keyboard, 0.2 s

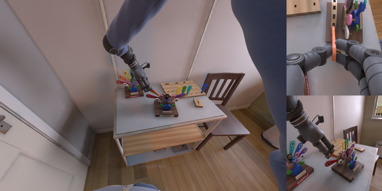R 37 397 535, 50 86 -5, -5 -3 -100, 1, tips 0 -13 176, 15 10 178, -15 11 177. Base. Camera 1336, 0 66 75, 100 0 0

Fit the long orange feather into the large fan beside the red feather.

> d4 f1 s1
